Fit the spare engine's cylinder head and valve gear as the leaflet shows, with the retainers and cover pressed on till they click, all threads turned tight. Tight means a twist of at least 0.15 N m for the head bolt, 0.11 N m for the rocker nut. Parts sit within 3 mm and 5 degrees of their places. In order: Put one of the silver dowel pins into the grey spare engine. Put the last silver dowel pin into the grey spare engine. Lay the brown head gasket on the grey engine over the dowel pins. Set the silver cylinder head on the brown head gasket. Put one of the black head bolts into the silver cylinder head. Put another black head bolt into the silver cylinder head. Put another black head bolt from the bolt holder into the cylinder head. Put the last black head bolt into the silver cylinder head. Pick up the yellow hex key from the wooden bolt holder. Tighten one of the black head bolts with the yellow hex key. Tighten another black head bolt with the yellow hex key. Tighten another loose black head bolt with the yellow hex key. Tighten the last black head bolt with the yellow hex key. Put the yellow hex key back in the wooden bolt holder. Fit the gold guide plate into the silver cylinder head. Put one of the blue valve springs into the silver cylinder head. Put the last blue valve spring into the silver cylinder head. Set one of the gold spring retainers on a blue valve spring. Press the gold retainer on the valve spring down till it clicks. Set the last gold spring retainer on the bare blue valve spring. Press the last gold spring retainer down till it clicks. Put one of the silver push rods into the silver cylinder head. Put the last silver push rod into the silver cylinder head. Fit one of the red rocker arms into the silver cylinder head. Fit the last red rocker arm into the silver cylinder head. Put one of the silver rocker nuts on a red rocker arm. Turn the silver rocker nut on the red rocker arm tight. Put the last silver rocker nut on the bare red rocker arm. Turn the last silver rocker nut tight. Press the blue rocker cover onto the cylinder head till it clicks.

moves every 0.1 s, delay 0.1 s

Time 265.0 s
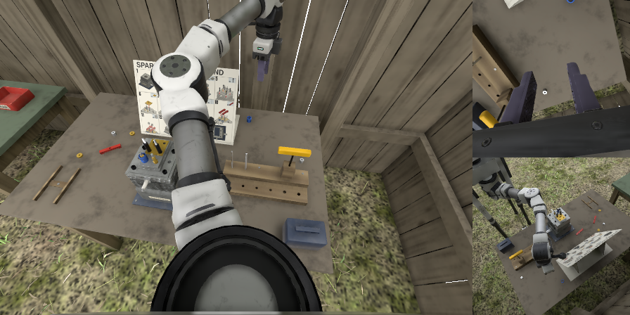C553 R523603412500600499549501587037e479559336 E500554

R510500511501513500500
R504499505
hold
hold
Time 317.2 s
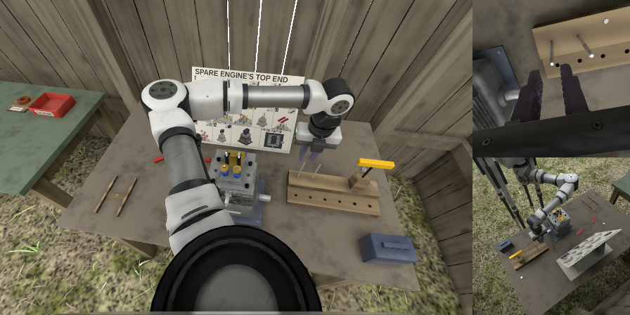C553 R552633345500600500599500484022e462571333 E500554

hold
R500505501
R501511501
R501521501
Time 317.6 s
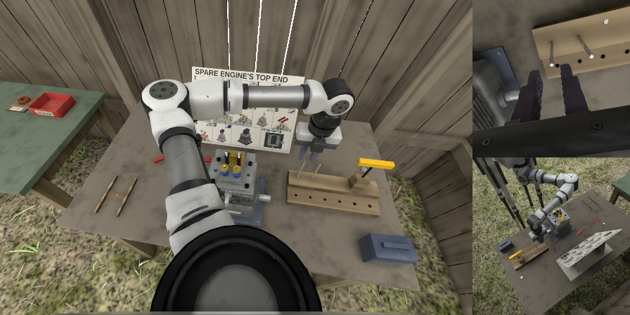C553 R552634345500600500599500484022e463572333 E500554

R501526501
R500525501
R500517501
R500509500
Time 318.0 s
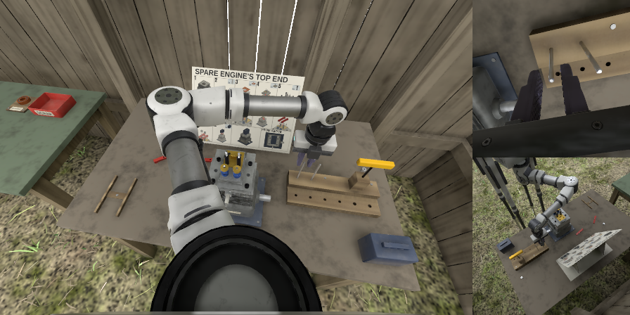C553 R553643345500600500599500484022e463576333 E500554

hold
hold
R500499500500500500494
hold
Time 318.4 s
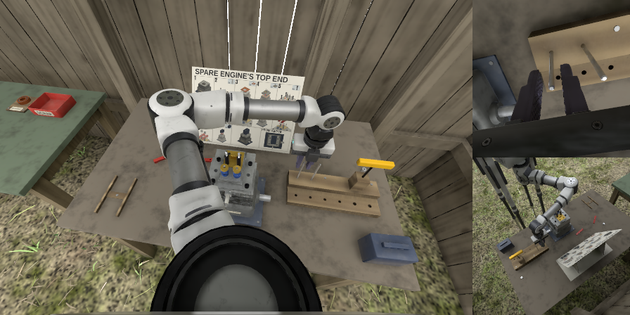C553 R553645345500600500599500484022e463576333 E500554

R500500500
R500500500500500500494
hold
R500500500500500500497
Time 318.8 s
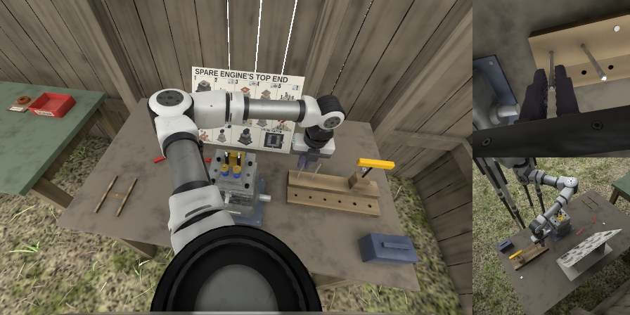C553 R553645345500600500599500484010e463576333 E500554

hold
R500500500500500500497
hold
hold
